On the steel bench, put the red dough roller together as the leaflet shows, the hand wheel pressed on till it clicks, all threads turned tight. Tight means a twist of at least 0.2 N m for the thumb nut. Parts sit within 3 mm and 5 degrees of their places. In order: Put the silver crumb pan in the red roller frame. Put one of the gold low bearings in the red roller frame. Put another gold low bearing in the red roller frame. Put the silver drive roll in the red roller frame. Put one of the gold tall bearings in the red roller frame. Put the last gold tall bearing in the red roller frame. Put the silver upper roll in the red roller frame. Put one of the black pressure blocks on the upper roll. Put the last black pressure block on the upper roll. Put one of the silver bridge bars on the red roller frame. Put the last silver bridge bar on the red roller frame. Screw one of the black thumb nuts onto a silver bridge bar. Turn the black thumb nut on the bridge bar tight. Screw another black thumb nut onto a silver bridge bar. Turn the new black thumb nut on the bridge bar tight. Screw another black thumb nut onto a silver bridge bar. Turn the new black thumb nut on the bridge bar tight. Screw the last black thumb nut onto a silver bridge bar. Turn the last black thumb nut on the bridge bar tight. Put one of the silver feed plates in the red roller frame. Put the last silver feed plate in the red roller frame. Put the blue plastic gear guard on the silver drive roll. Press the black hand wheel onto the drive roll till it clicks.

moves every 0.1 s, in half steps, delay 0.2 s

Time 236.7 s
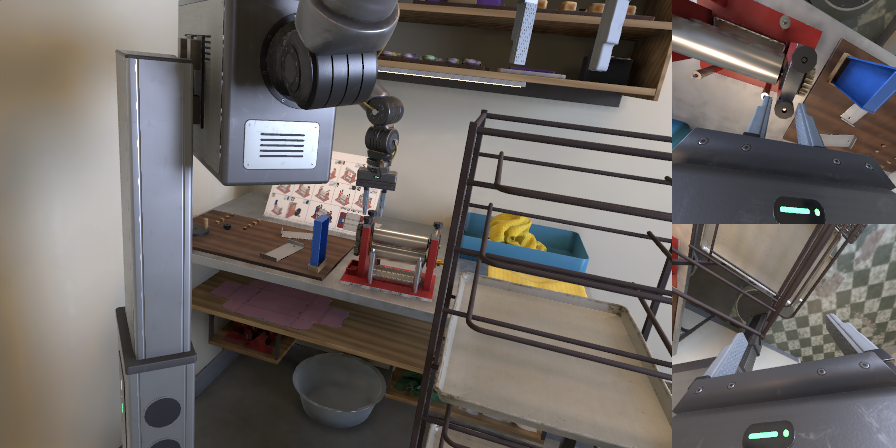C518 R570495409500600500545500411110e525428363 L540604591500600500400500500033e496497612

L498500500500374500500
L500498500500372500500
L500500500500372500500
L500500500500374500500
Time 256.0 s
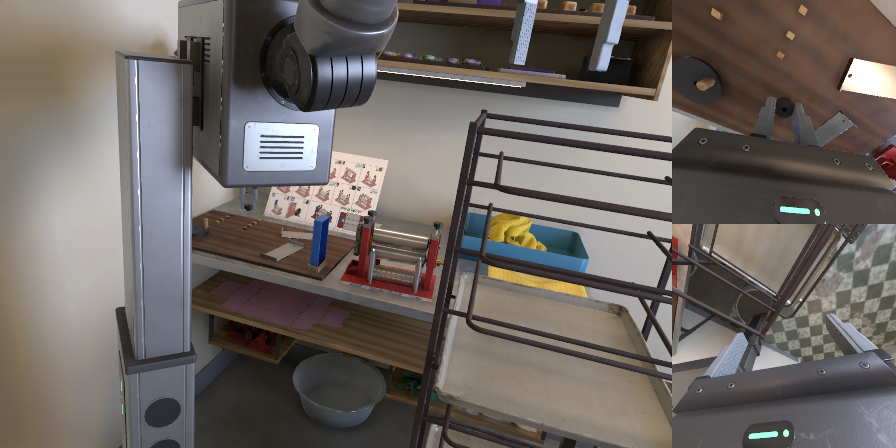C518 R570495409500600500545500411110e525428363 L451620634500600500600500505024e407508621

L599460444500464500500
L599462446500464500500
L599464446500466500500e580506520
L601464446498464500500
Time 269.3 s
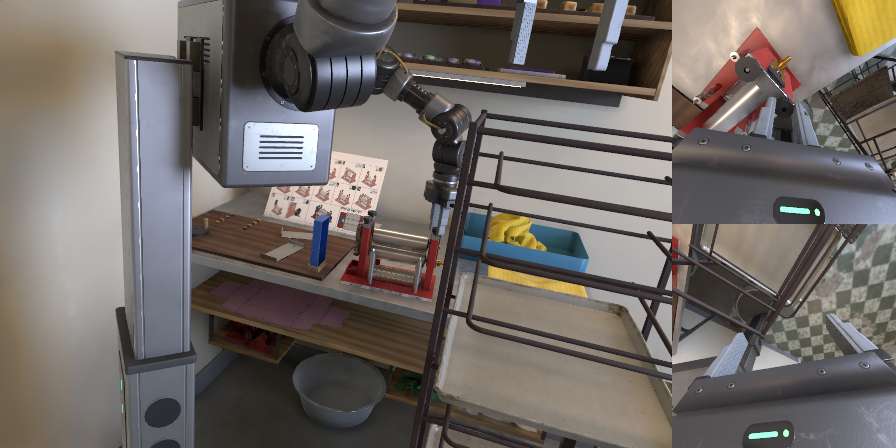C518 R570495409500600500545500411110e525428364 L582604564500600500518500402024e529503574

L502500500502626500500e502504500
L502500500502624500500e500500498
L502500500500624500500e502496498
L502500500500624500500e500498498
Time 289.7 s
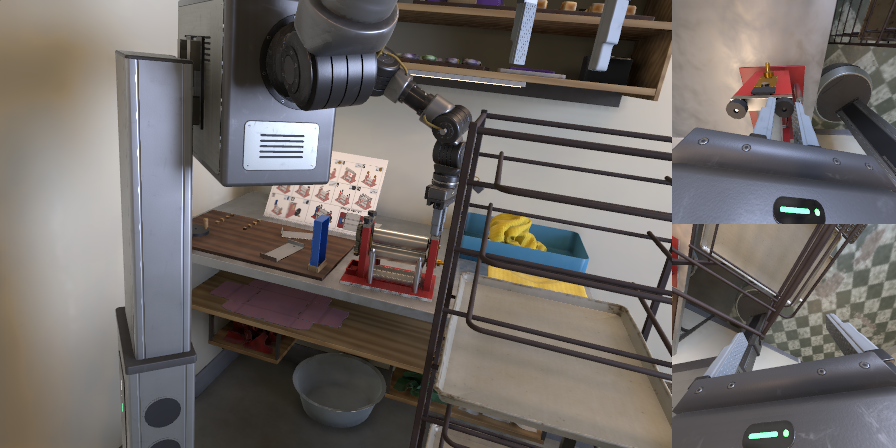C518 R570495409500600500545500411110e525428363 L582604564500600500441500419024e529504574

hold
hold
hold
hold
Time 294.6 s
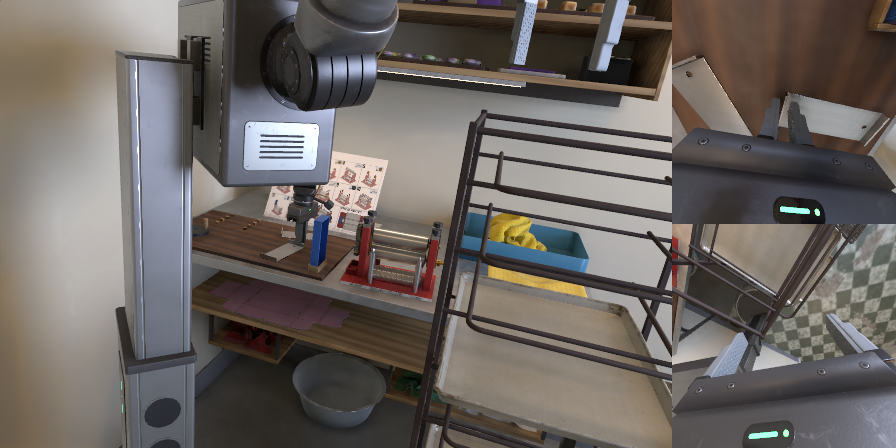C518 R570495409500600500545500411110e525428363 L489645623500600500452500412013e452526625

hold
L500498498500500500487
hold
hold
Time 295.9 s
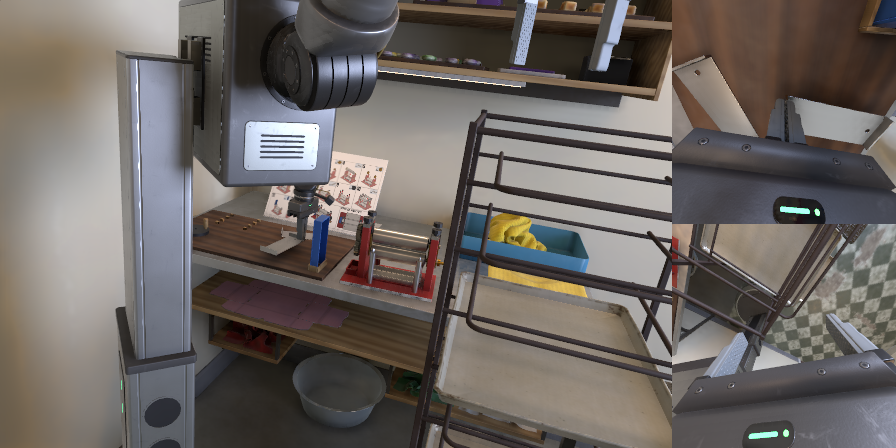C518 R570495410500600500545500411110e525428363 L489635623501600500452501412002e446518627

L516388494498450502500e474452505
L529392491500436502500e496456504
L549398485500428502500e522460502
L564408480500426502500e544466500
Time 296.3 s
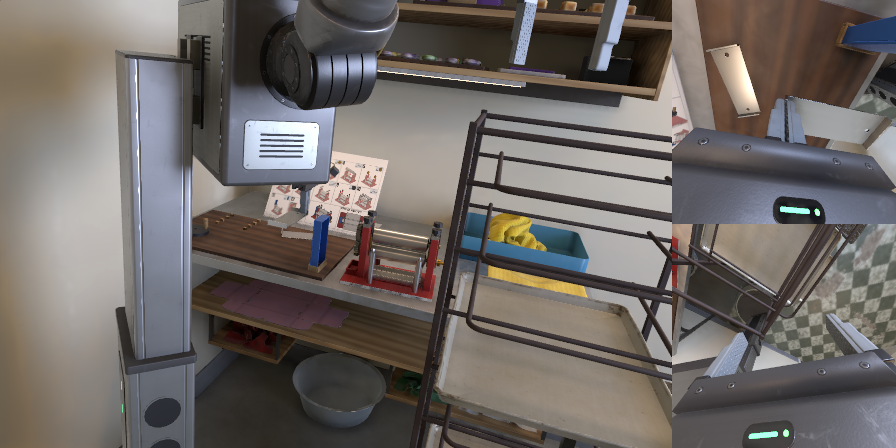C518 R570495409500600500545500411110e525428363 L492609622500600500481500402002e441507629

L580422476500428500500e564466498
L592438471500428500500
L601452468498428500500e597470486
L605466468498428500500e605470480
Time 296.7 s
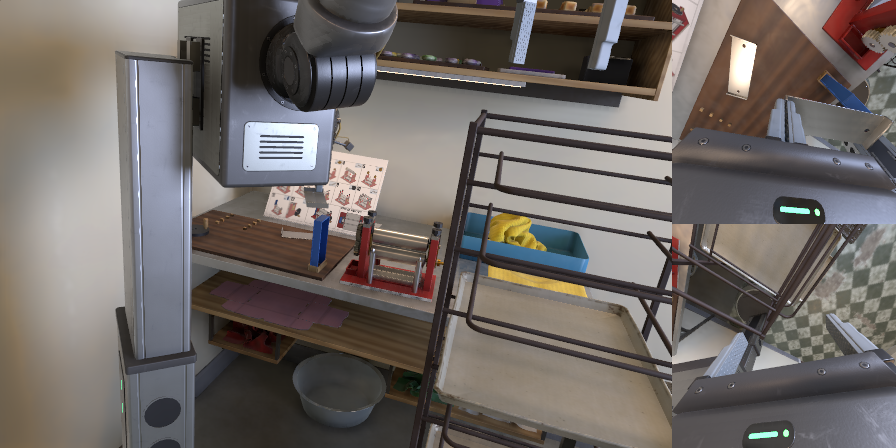C518 R570495409500600500545500411110e525428363 L507594618500600501531500405002e452501628

L605480468500430500500e608476473
L607490467500430500500e609480465
L607500467500430500500e609490459
L601510468500434500500
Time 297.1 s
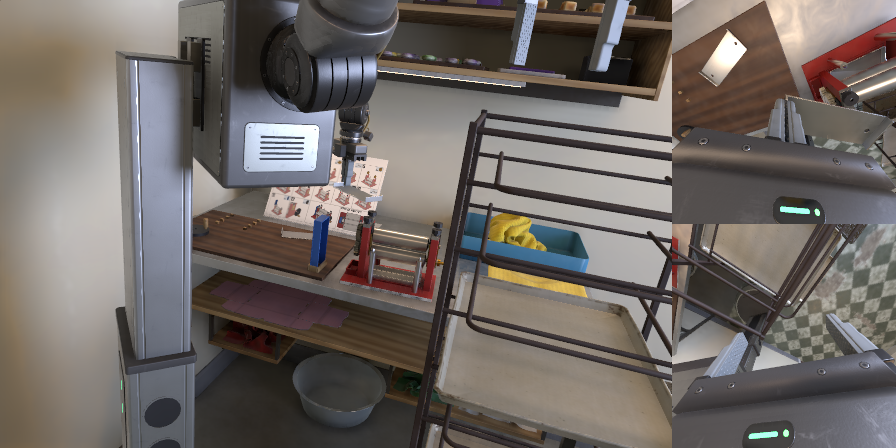C518 R570495409500600500545500411110e525428363 L528589611500600500572500431002e473496623

L588518471500442498500
L570532477500450498500
L543550488500464498500
L520566494500480500500
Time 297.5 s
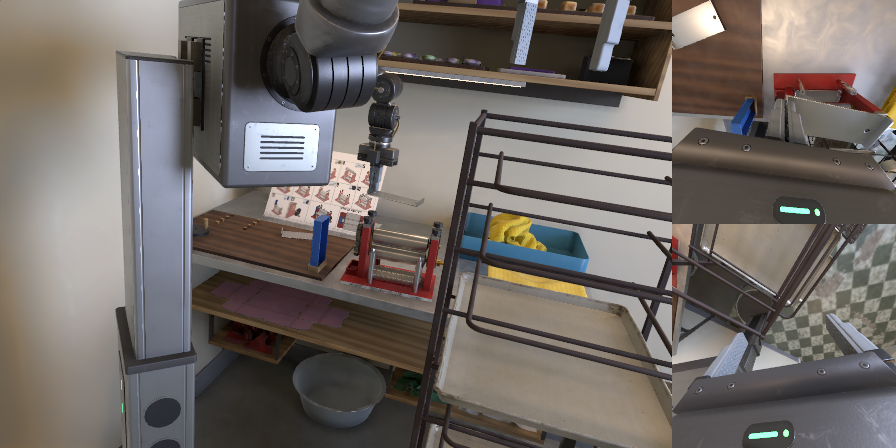C518 R570495409500600500545500411110e525428363 L546592606499600500594501466002e491499615

L504574500
L500572500500498498500
L500562500
L498550500
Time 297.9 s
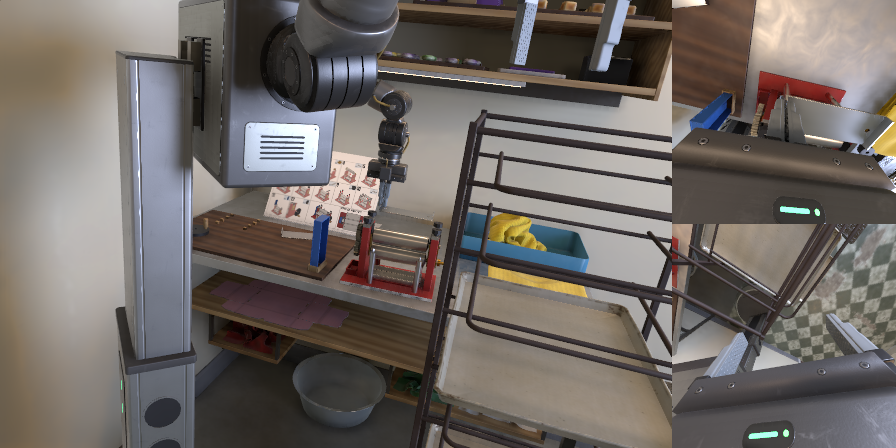C518 R570495409500600500545500411110e525428363 L549606605499600500597501474002e496509612

L498534500
L500522500
L500510500
hold
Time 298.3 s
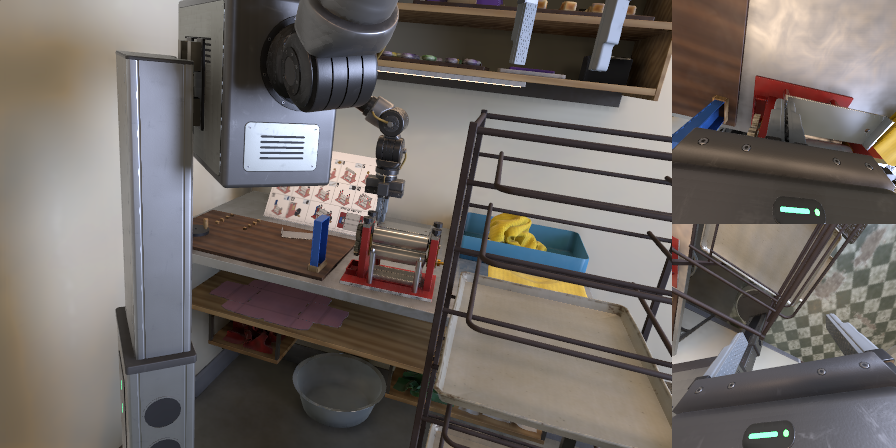C518 R570495409500600500545500411110e525428363 L548614605500600500597500475002e496514611

hold
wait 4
L497508488
L494516478502500498500
L494520477
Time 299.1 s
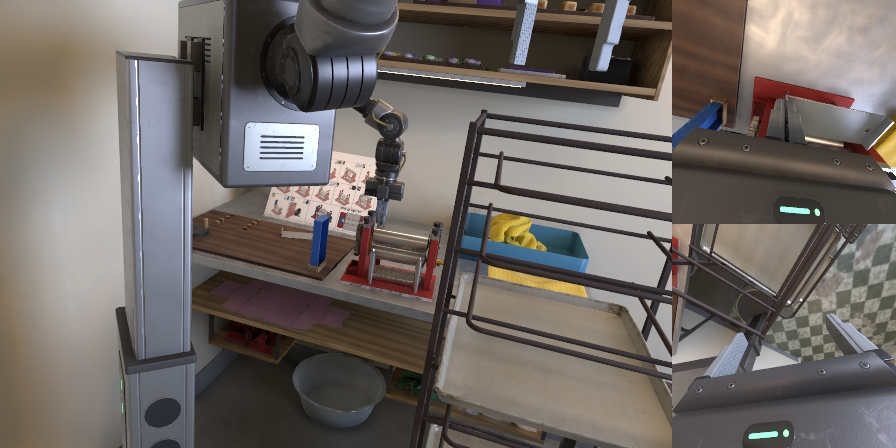C518 R570495409500600500545500411110e525428363 L548615605500600500597500475002e496514611

L496518484
L497516492
L500516498
L500516500
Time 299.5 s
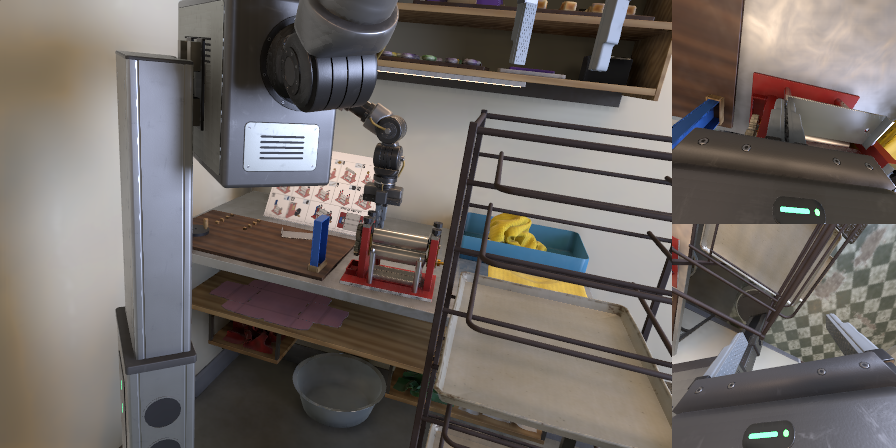C518 R570495409500600500545500411110e525428363 L548619601501600501597500474002e496517611

L500516500
L500510500
L500504500
hold
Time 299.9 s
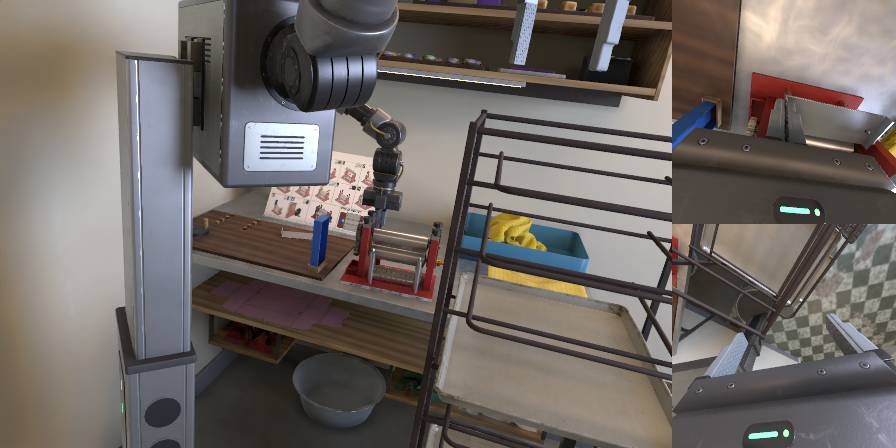C518 R570495409500600500545500411110e525428363 L548622601500600501597500474002e497519610

hold
L498500500500500500510
hold
hold
L500500500
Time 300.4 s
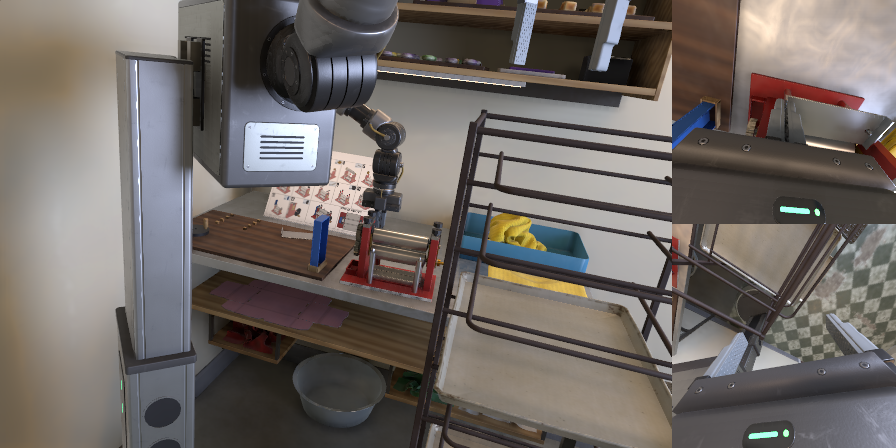C518 R570495409500600500545500411110e525428363 L547622601501600501597500474012e497519610

L498490502
L495470507500498500500
L482466526500494500500e478472520
L461482554500492500500e459480530
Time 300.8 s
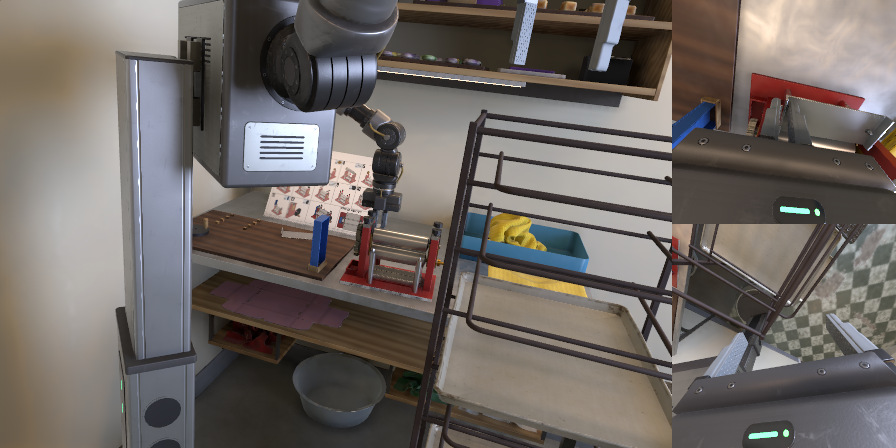C518 R570495409500600500545500411110e525428363 L547620602501600501597500475012e496518611

L442502580500488500500e445492536
L433518593498488500500
L431526597498486500500
L429534597500486500500
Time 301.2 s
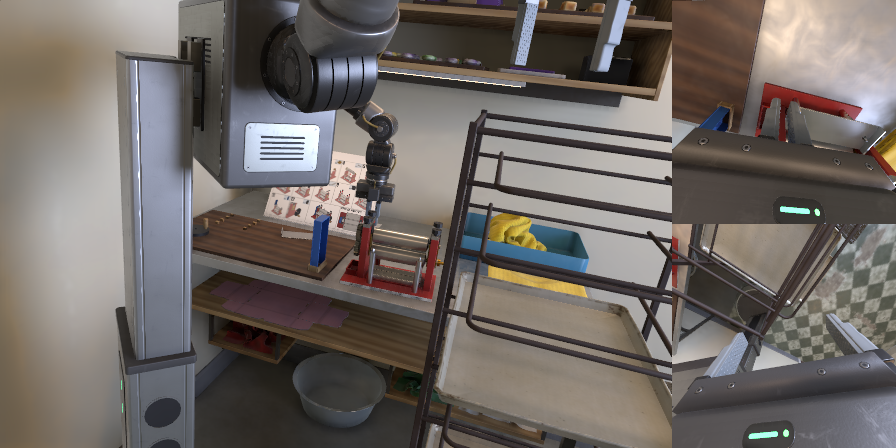C518 R570495409500600500545500411110e525428363 L539618613501600501598499481012e486515617

L433534597500486500500
L433538595500486502500
L435538593500486502500
L436544589500486500500
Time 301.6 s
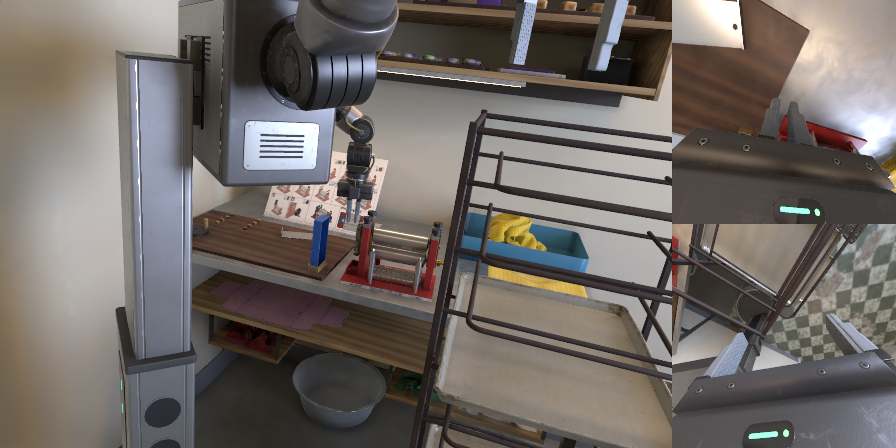C518 R570495409500600500545500411110e525428363 L525625632500600500600500490012e476519621

L444544580500488500500
L454542567502490500500
L468534547502492500500
L479528528
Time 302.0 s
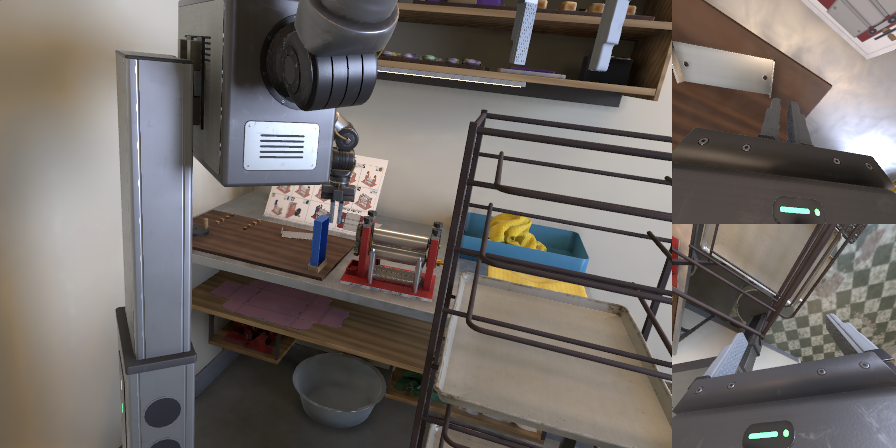C518 R570495409500600500545500411110e525428363 L513633649500600499600500499012e473526620

L491518511
L498508502500498500500
L500502500
hold
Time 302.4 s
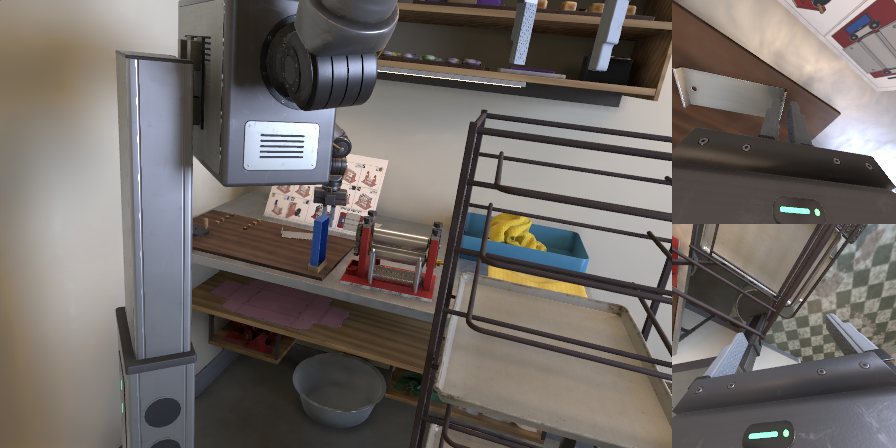C518 R570495409500600500545500411110e525428363 L510638654500600500600500502012e474530619

hold
hold
L502518496
L501534492
L501540494
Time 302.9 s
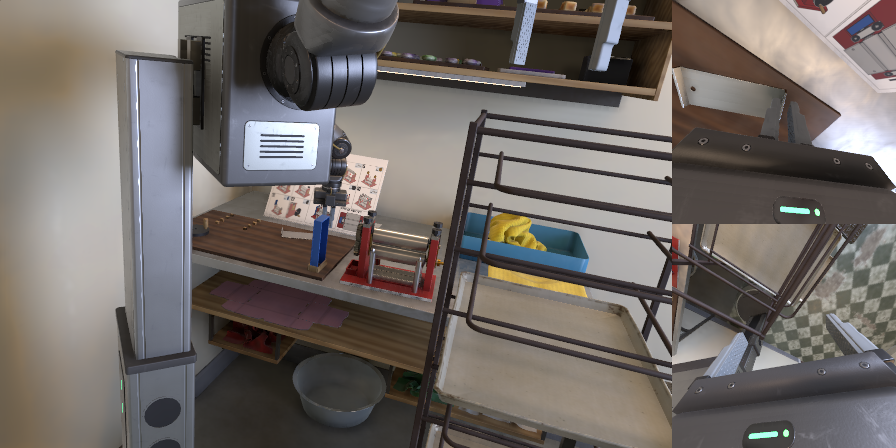C518 R570495409500600500545500411110e525428363 L510638654500600500600500503012e475531618

L502532498
L502520500
hold
L500500500
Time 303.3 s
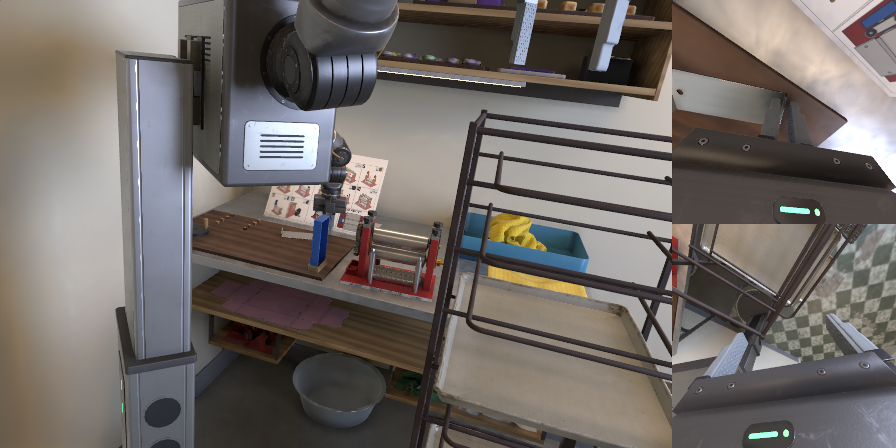C518 R570495409500600500545500411110e525428363 L510645653499600500600501503012e478537615

L498498500502500500488
hold
L500500500
hold
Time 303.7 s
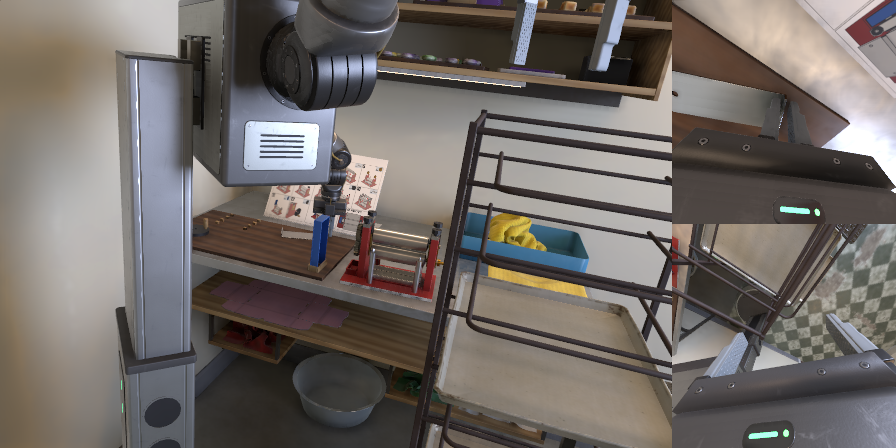C518 R570495409500600500545500411110e525428363 L510646653500600500600500503004e478537615

hold
hold
L500478498498512500500
L502454496498526500500
L504430483500546500500e470420539
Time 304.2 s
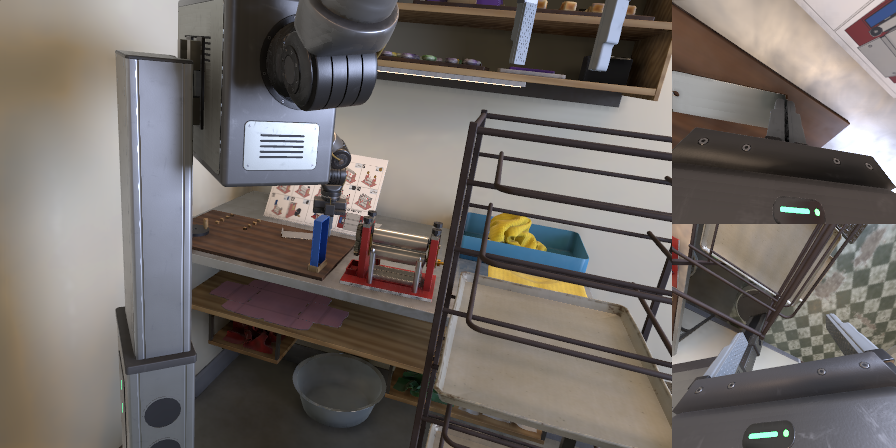C518 R570495409500600500545500411110e525428363 L510645653500600500600500500002e477536616

L507420467500564500500
L509418451500576500500
L514424442498578502500e476434518
L518432434498578502500
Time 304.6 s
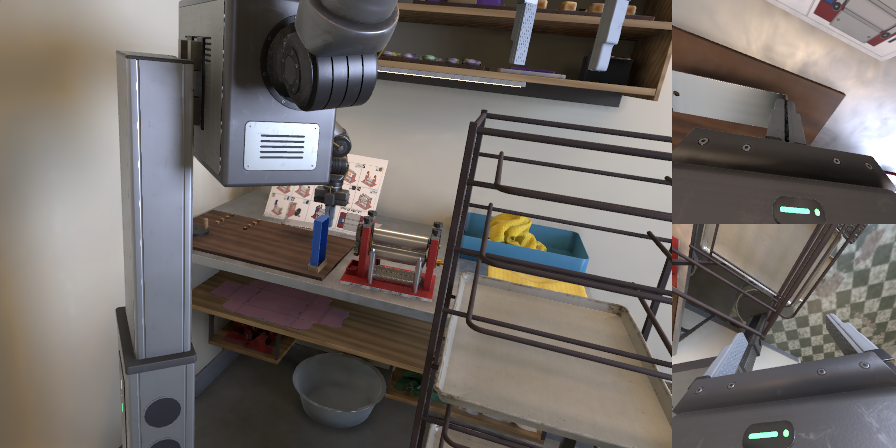C518 R570495410500600500545500411110e525428363 L511632649500600501595500467002e470519623

L521436430498578502500
L519442426500578502500e497460506
L521444424500580500500e498466504
L521448424498578500500e502470500
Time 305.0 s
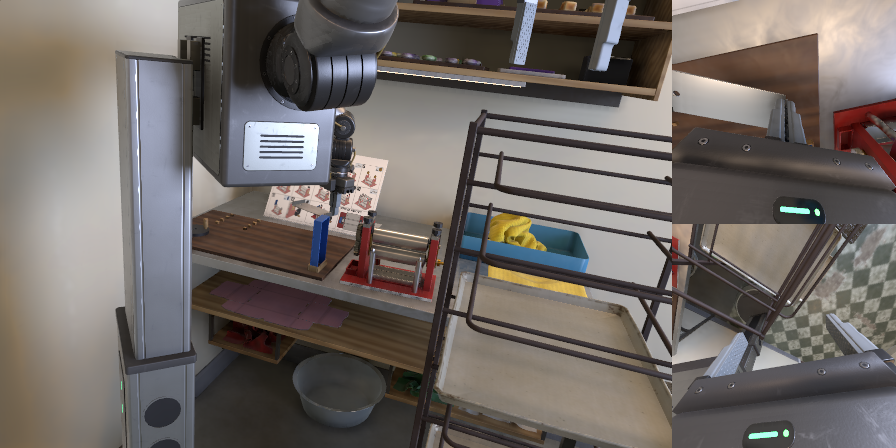C518 R570495409500600500545500411110e525428363 L515619636500600501564500423002e468509625

L522450421498578500500e516464496
L522452417500578502500
L524454417500578502500
L524458415500578502500e529482491
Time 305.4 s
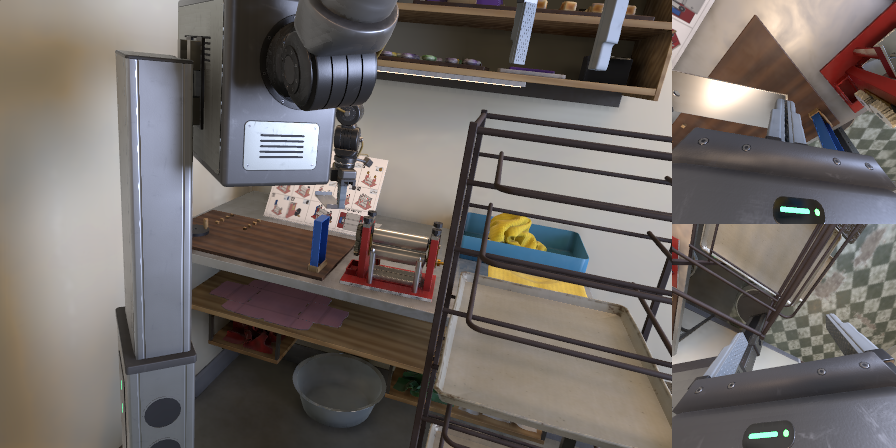C518 R570495409500600500545500411110e525428363 L519608620501600500514500401002e470502625

L524460415500578500500e531486489
L522464415500578500500
L524464415500578500500
L523468411500578502500
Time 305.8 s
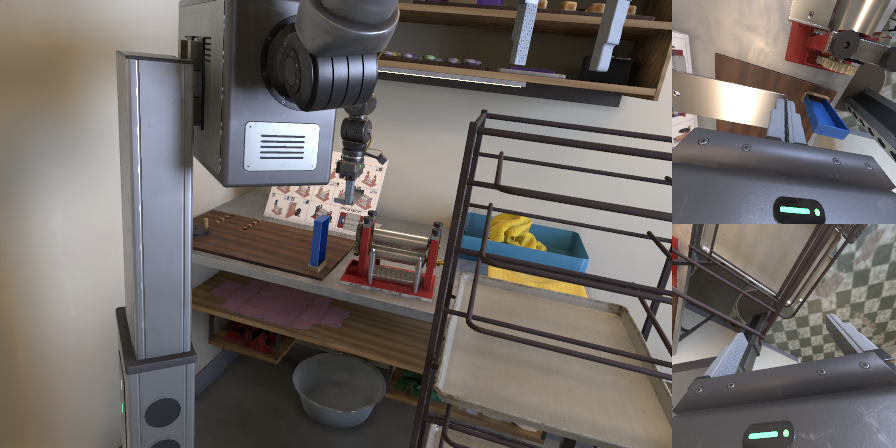C518 R570495409500600500545500411110e525428363 L524600603500600501461501408002e476498622

L523468411500578502500
L525472411500578502500
L525474409500580500500
L525480409500578500500e566476455
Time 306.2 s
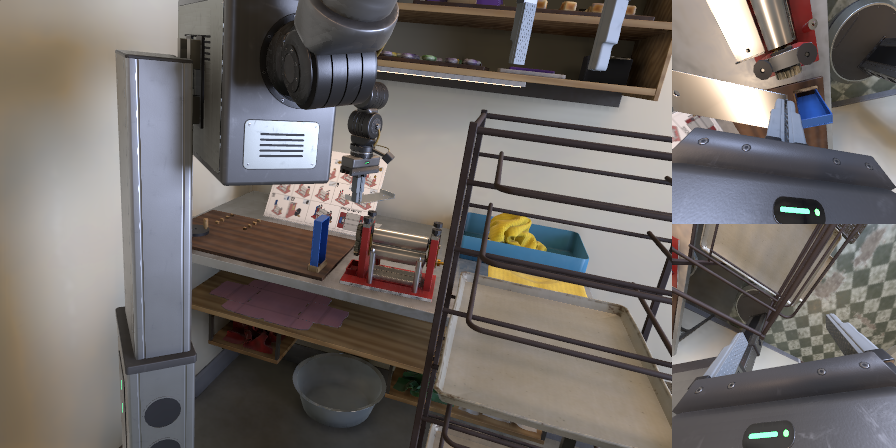C518 R570495409500600500545500411110e525428363 L530593584500600501415500447002e488494617

L523486411500578500500e567480449
L522498415500574500500e564490452
L521512424498566500500e558504454
L515542446500550500500
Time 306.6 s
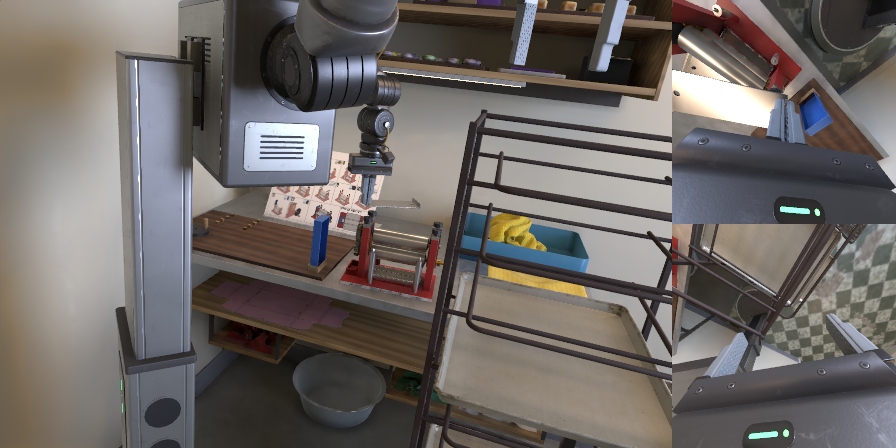C518 R570495409500600500545500411110e525428364 L534590569500600501400500492002e501490607

L507566473500534500500
L501578492500518500500
L500578500
L498568502
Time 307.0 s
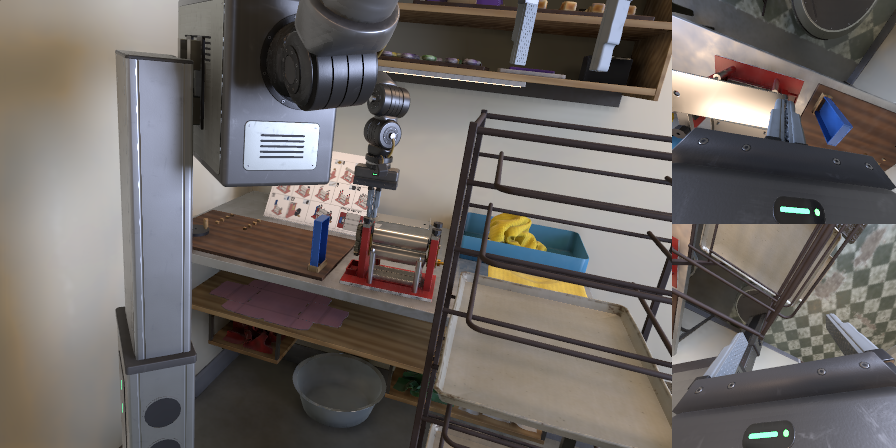C518 R570496409500600500545500411110e525428363 L537600559499600500403499524002e509499602

L500552500500500498500
L500536500
L500524498
hold
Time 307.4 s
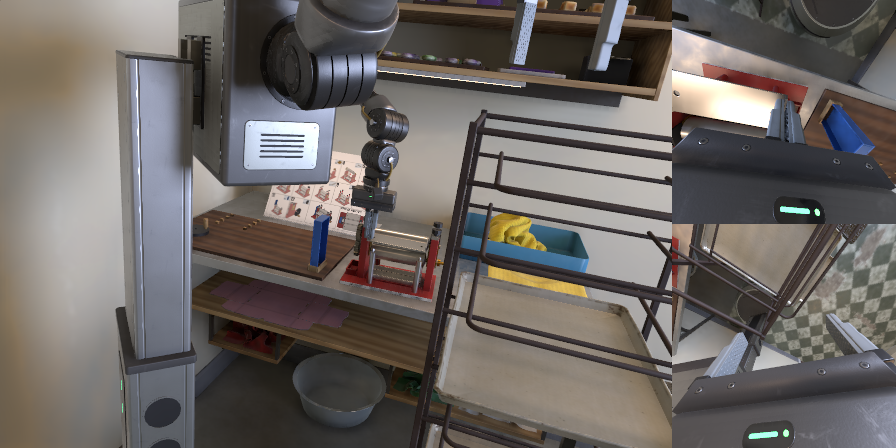C518 R570495409500600500545500411110e525428363 L537613559500600500403500526002e510508601

hold
hold
hold
hold
